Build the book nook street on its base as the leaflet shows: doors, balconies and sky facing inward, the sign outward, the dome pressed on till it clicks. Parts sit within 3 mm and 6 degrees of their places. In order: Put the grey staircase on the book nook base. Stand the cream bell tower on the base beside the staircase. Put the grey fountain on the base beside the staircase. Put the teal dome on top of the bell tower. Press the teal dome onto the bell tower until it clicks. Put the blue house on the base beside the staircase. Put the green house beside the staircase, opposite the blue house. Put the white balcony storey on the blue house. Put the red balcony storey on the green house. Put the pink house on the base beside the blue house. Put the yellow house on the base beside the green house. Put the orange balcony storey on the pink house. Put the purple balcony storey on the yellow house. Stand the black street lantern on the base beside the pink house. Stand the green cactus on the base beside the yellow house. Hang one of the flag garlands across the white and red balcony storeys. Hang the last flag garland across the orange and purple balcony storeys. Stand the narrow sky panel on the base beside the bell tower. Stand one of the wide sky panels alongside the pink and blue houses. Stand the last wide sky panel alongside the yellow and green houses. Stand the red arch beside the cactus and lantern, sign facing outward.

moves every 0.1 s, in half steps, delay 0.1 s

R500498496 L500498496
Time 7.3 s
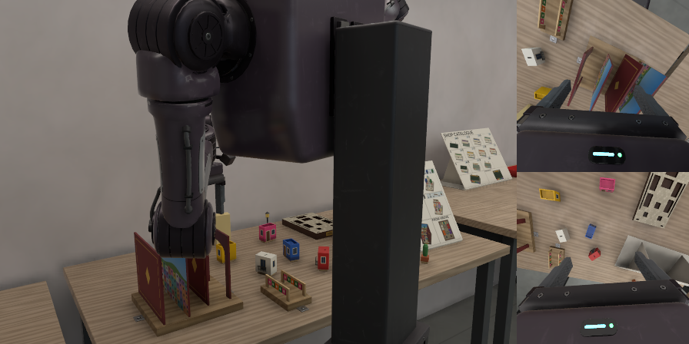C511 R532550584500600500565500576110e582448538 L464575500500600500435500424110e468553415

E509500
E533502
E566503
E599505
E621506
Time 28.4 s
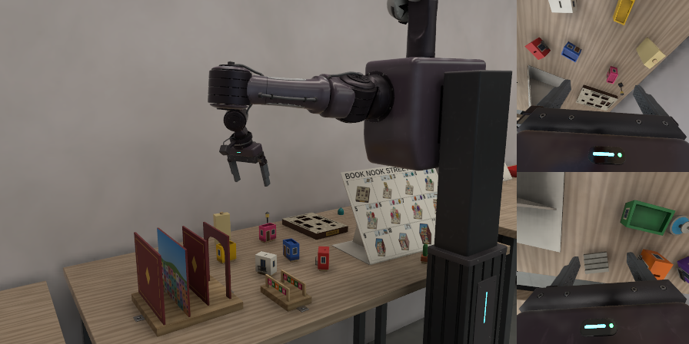C511 R638621664500600500428500569082e691508635 L494571581519595524422500562110e484498490

hold
R509490501500498500500
R521482504500496500500
R540484508500492500500
R556492511500488500500
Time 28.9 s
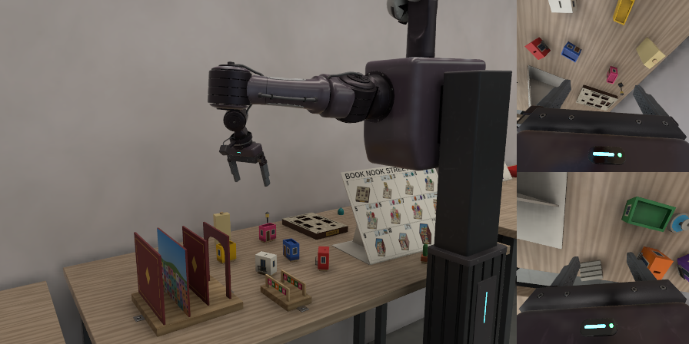C511 R640619664500600500427500568082e693507634 L494571581519595524422500562110e484498490

R556496511500488500500
R541500509500492500500
R521508504
R507514500
R501510498
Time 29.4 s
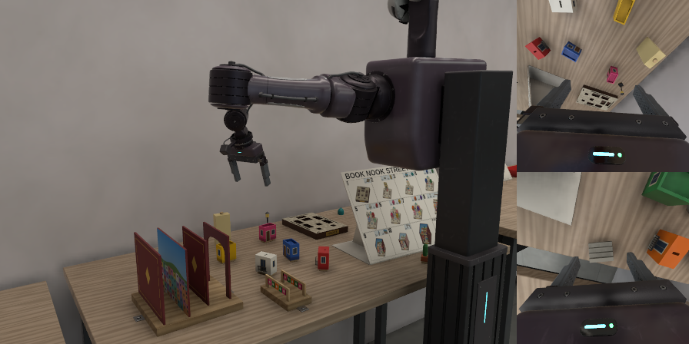C511 R651619667500600500421500562082e699507629 L494571581519595524422500562110e484497491

hold
hold
hold
R506506499
R512516500502498501488
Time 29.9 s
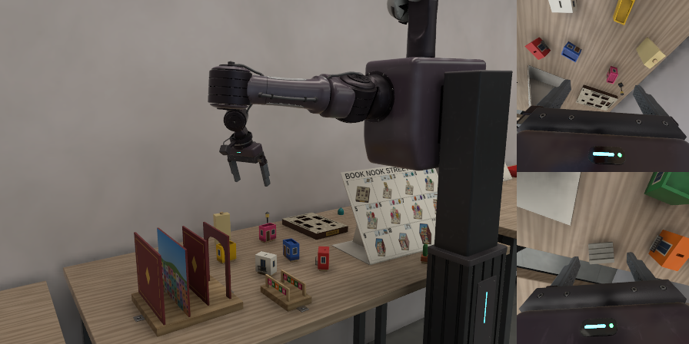C511 R651620667500600500421500562082e699507630 L494571581519595524422500562110e484497491

R509530501
R503536499
R499532497
R499522497
R501510498
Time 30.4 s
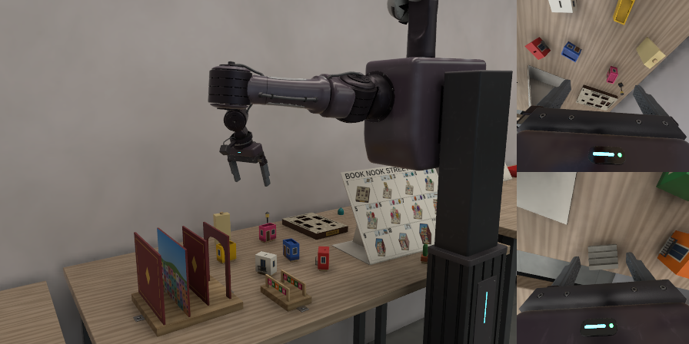C511 R653628667500600500421500561072e697510631 L494571581519595524422500562110e484497491

hold
hold
R501498498500500500460
R500498500500500500460
R498498499500500500460
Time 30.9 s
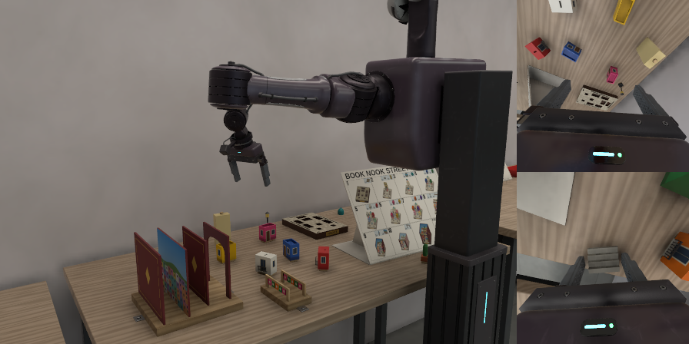C511 R653630667500600500421500561056e696510632 L494571581519595524422500562110e484498491

R498498499500500500490
R501498498500500500490
R501498498500500500490
hold
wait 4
R501486498
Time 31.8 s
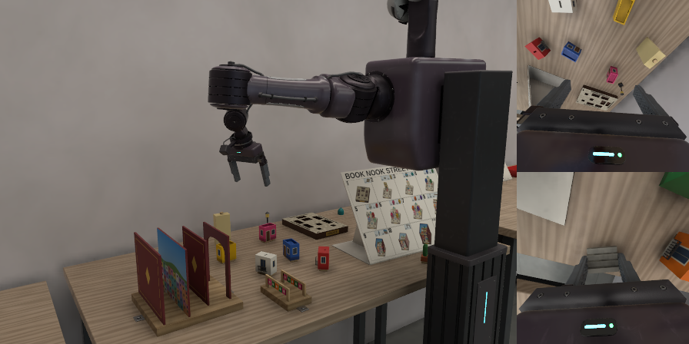C511 R653629668500600500421500561049e696510632 L494571581519595524422500562110e484497491

R501470498
R495450497500496500500
R483434497500490500500
R459428494500484500500
R434432492500478500500
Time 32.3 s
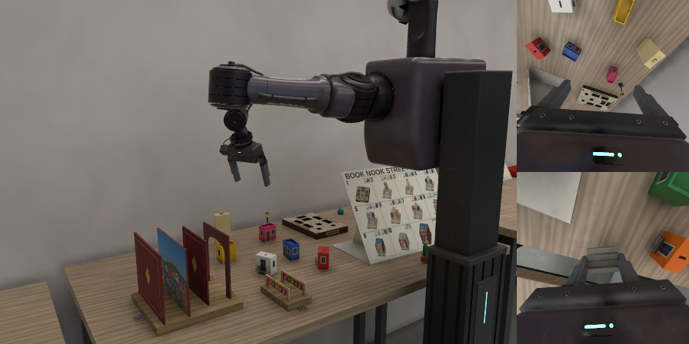C511 R651619667500600500419500558049e699508629 L494571581519595524422500562110e484497491

R414448491500474500500
R400464490498470499500
R392476487498468499500
R392486487500466500500
R392494487502464501500e410496539
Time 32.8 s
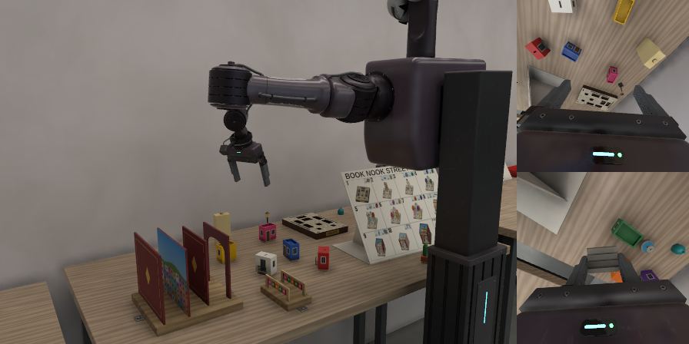C511 R627607665500600500407500536049e687505637 L494571581519595524422500562110e484497491

R394498489502464501500e403494534
R395498487500462500500e401496531
R394498489499462502500e400500521
R394498489499464502500
R396498490502464501500
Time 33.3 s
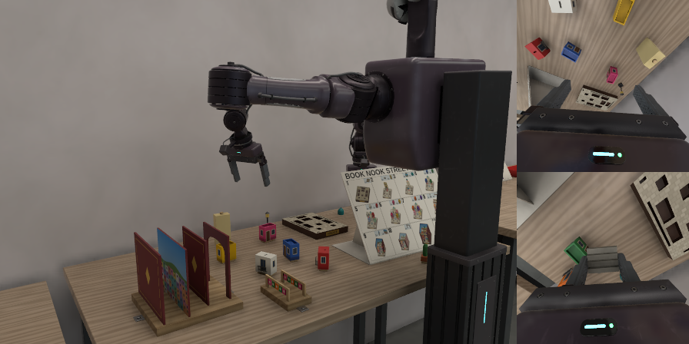C511 R597606662500600500400500501049e662504646 L494571581519595524422500562110e484498490

R394498489502464501500
R394500489500464500500
R394504489500466500500
R394510489502470501500
R399518489501472503500
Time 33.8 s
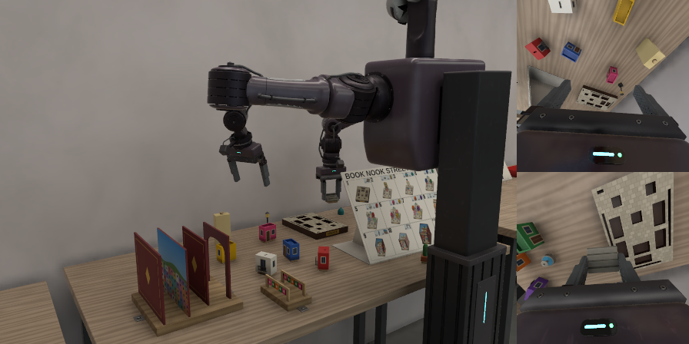C511 R564607659501600500407500464049e626507642 L494571581519595524422500562110e484498490

R408530490501476503500
R433542494502482501500
R461548495502488501500
R485540498
R500526500502498501500
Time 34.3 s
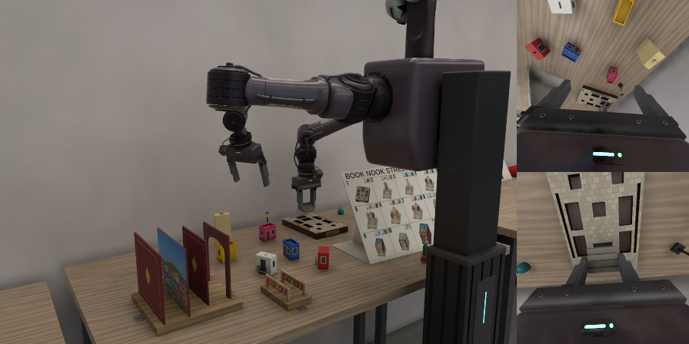C511 R545616658500600500414500449049e608514632 L493571581519595524422500562110e484498490

R507512500
hold
R504498498
hold
hold
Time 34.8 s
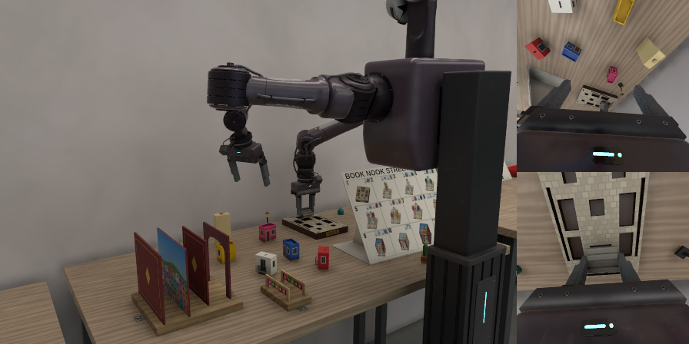C511 R545620658500600501415500448049e607517631 L494571581519595524422500562110e484498490

R507504500
R509510501
R507512500
R506512499500502500500
R504512498
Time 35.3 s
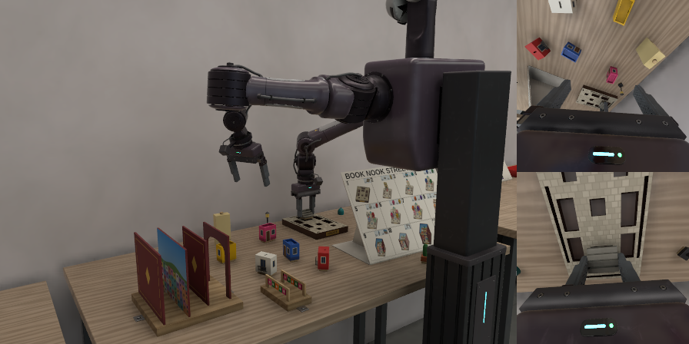C511 R545622658500600500415500448049e607518630 L494571581519595524422500562110e484498490

R504512498
hold
R504500498
hold
hold
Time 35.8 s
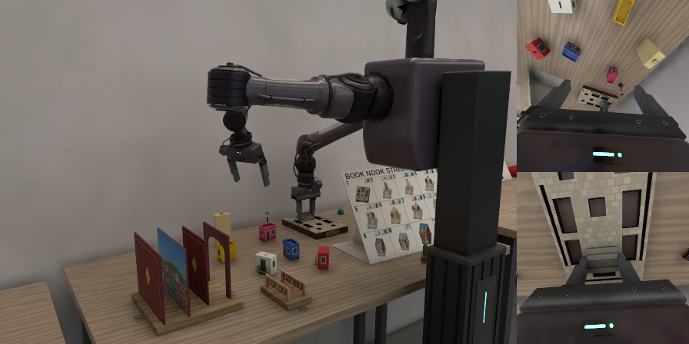C511 R545625658500600500414500449049e606520629 L494571581519595524422500562110e484498490

hold
hold
R506498499
hold
hold
R506498499500500500510
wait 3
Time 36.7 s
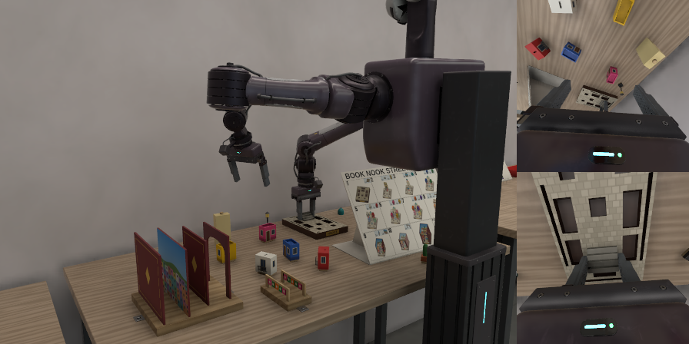C511 R546625658500600500414500449053e606520629 L494571581519595524422500562110e484498490

hold
hold
R504492498 L499500502499500502460
R504480498 L492506509496502502460
R506468499 L483516520491508506460
R507460500 L471528531487514513500
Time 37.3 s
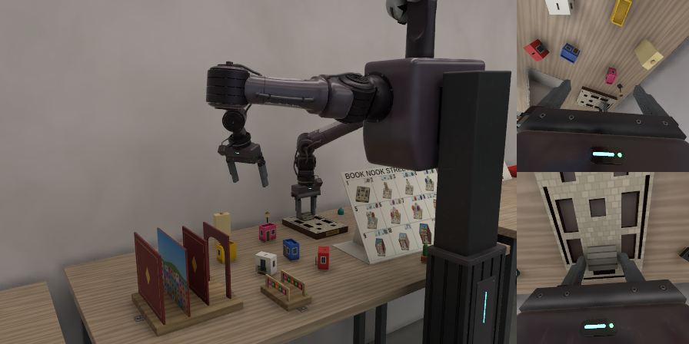C511 R546622658500600500414500449059e606519630 L492572582519596522423501563110e484497492

R518458502498506499500 L460536539480522521500
R537458504496518500500 L450540542473528528460
R559460508494532499500e552472534 L448540546472530534500
R574460510492544497500e560476537 L447540547471532539500
R577458508490554496500e568484530 L448538543476532539500
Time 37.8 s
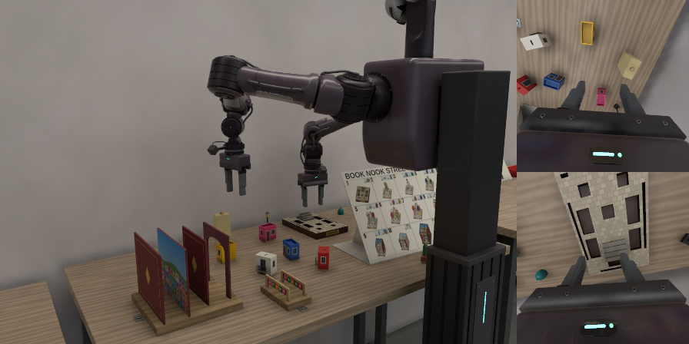C511 R554611660501600497406500465059e616511637 L479583594498600498440501580060e483491522

R574460506489560498500e569490529 L450538542481530535500
R570462505489562498500 L456536536487524529500
R569466507488564500500 L467534527491516523500
R567466509490566501500e576486514 L479528515494508513500
R566468508489564503500e576482510 L491524506499504506500
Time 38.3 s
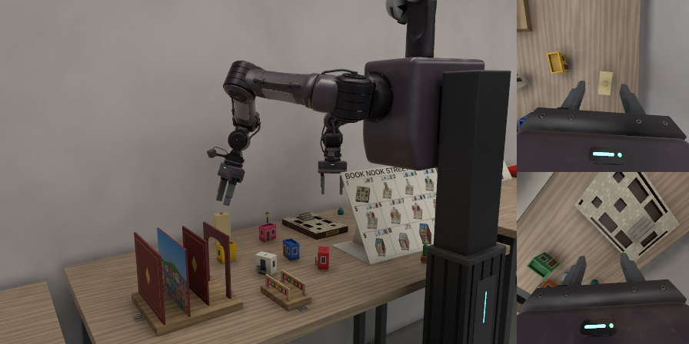C511 R574601662497599488403500523059e639507645 L467594604470594486459501591060e491493548

R564466507488564504500 L498516499
R564466507490566505500
R565466509491566506500
R565466509491564506500
R568466512493560507500
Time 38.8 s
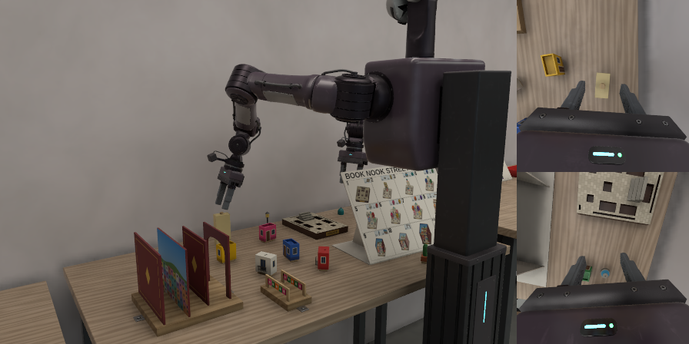C511 R591592665483597485434500576059e665505645 L466597605469594486460500592060e492495550

R569464514495556509500
R564464511496548507500
R556470509497538505500
R542476507498526503500
R529484506499516502500 L499500497
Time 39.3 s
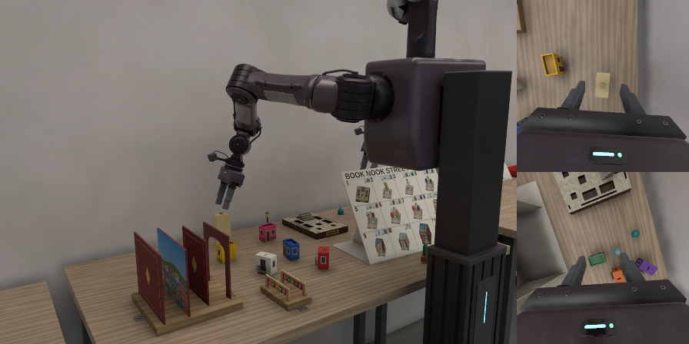C511 R609583669471595492476501597059e691505635 L467597605469594486460500592060e492495550

R515490502499508502500
hold
hold
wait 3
R498498496
hold
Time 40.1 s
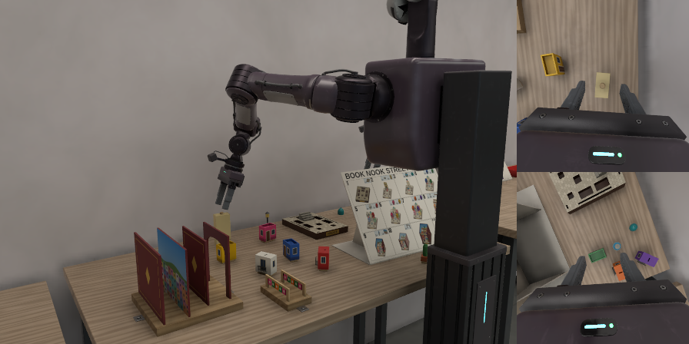C511 R611582670470595493480501598059e693505634 L467597605469594486460500592060e492495550

hold
hold
L501524498500500500488
L501548498
L500552496e508528517
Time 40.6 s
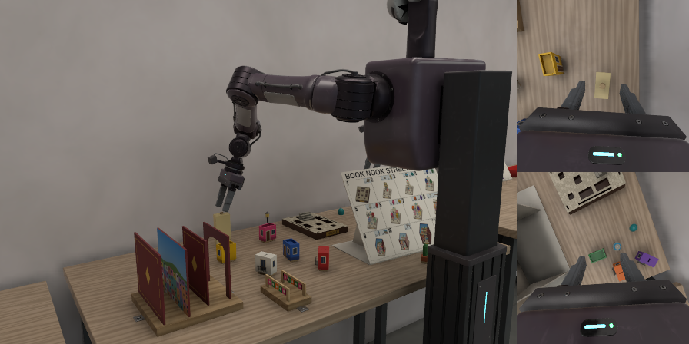C511 R611582670470595493480501598059e693505634 L467601605469594486460500592060e492496551

L499542497e508522514
L502534497e508524514
L502526497e502524508
L500514496
hold
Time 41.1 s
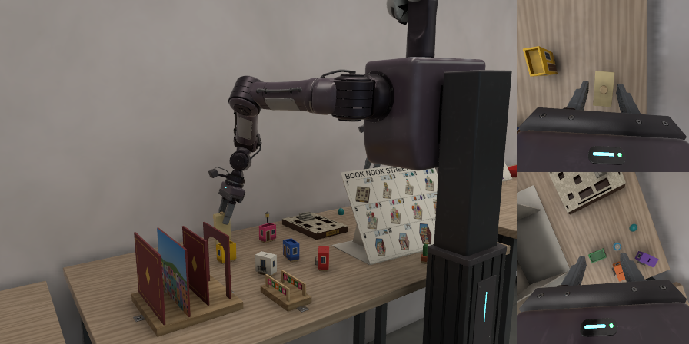C511 R611582670470595493480501598059e693505634 L467611605469594486460500592048e493503554

hold
L499498497500500500460
R499498497 L499498497500500500460
L501498498502500501460
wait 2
L500500496501500498460
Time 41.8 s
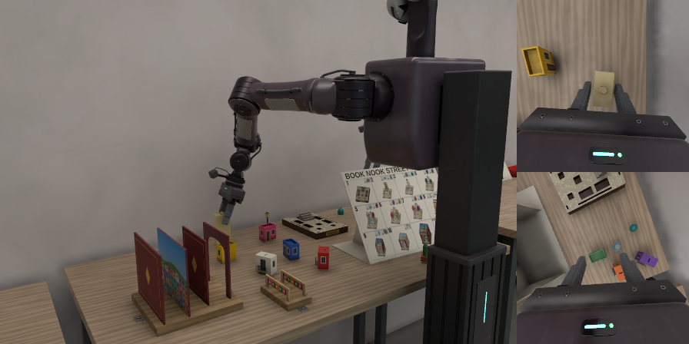C511 R611582670470595493480501598059e693505634 L467611605468594486460500592033e493503553

hold
hold
hold
hold
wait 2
L499486497498500499500e499506502
